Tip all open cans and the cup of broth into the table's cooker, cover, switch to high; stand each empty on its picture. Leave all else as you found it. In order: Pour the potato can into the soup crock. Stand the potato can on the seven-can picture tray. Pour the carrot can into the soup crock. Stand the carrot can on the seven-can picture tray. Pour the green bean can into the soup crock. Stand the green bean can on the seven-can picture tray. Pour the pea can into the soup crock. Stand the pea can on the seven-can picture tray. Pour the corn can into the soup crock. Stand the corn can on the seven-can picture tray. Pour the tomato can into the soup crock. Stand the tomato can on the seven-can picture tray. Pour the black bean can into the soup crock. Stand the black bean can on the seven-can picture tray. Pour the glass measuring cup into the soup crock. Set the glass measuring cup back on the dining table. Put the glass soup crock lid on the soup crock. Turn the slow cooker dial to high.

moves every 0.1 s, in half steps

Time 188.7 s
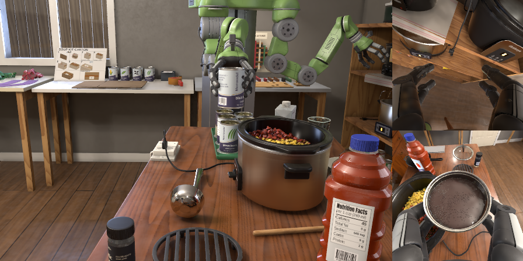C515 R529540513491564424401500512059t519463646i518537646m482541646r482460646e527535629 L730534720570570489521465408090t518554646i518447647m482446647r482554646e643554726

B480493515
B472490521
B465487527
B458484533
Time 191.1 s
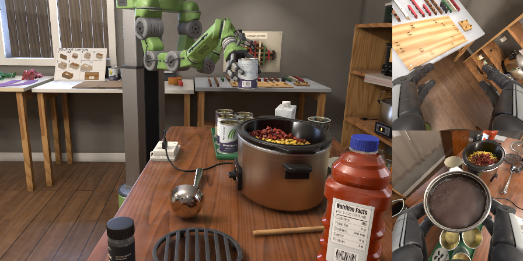C515 R552539599538564434413500450059t519463646i518537646m482541646r482460646e482535691 L588534886563570534571465439090t518554646i518447647m482446647r482554646e516554838

B499497502
B500492503
B499485506
B498478509
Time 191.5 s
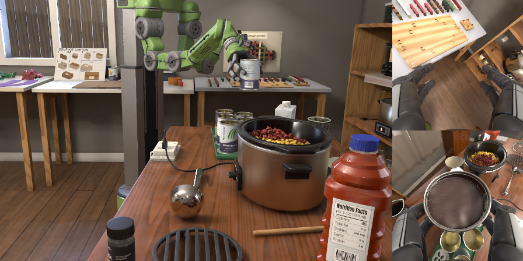C515 R554540598539564434414500449059t519463646i518537646m482541646r482460646e481535689 L586535885562571534572465440090t518554646i518447647m482446647r482554646e514554836

B497471511
B497465514
B497460516
B497455518
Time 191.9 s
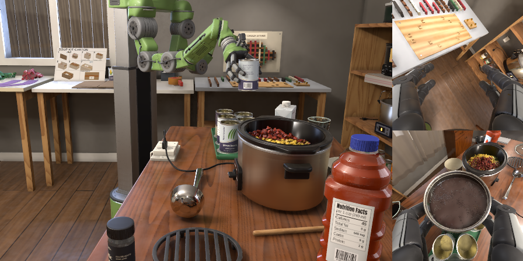C515 R552539589542564436416500445059t519463646i518537646m482541646r482460646e477535679 L573534878561570537575465443090t518554646i518447647m482446647r482554646e504554827

B496449520
B496445523
B496441524
B496437525
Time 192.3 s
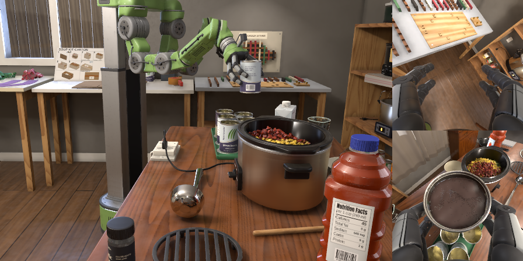C515 R552539577546564439420500440059t519463646i518537646m482541646r482460646e472535662 L554534866558570541578465448090t518554646i518447647m482446647r482554646e489554812

B495433527
B495430529
B495429529
B495426529
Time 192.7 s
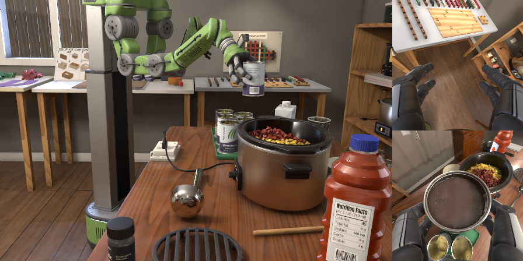C515 R553540562551564443425500434059t519463646i518537646m482541646r482460646e466535640 L531534850555570545582465455090t518554646i518447647m482446647r482554646e471554791

B495425530
B495425531
B495425531
B495426530
